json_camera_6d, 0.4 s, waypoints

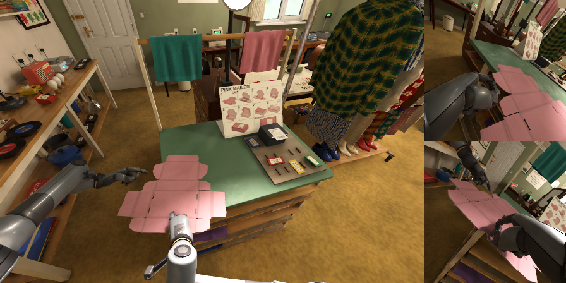R -128 340 600, -6 60 80, -24 -78 57, 0, tips 35 77 95, 30 115 119, 6 40 65, -13 38 60. L -342 191 727, 84 51 16, -15 51 -84, 0, tips 35 -77 94, 30 -110 121, 6 -40 65, -13 -38 60. Base. Head -6 43. Camera 1454, 0 -73 -68
{"right": {"position": [-0.128, 0.340, 0.600], "rotation": [-0.969, 0.160, -0.191, -0.242, -0.785, 0.571], "gripper": 0.000, "thumb": [0.035, 0.077, 0.095], "index": [0.030, 0.115, 0.119], "middle": [0.006, 0.040, 0.065], "ring": [-0.013, 0.038, 0.060]}, "left": {"position": [-0.342, 0.191, 0.727], "rotation": [0.517, -0.688, -0.510, -0.148, 0.515, -0.845], "gripper": 0.000, "thumb": [0.035, -0.077, 0.094], "index": [0.030, -0.110, 0.121], "middle": [0.006, -0.040, 0.065], "ring": [-0.013, -0.038, 0.060]}, "base": [0.000, 0.000, 0.000], "head": [-0.099, 0.750]}

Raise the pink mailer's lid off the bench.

{"right": {"position": [-0.126, 0.346, 0.605], "rotation": [-0.969, 0.164, -0.186, -0.244, -0.766, 0.595], "gripper": 0.000, "thumb": [0.035, 0.077, 0.094], "index": [0.029, 0.108, 0.121], "middle": [0.006, 0.040, 0.065], "ring": [-0.013, 0.038, 0.060]}, "left": {"position": [-0.344, 0.190, 0.758], "rotation": [0.417, -0.783, -0.462, -0.088, 0.471, -0.878], "gripper": 0.000, "thumb": [0.035, -0.076, 0.095], "index": [0.030, -0.109, 0.121], "middle": [0.006, -0.040, 0.065], "ring": [-0.013, -0.038, 0.060]}, "base": [0.000, 0.000, 0.000], "head": [-0.097, 0.750]}
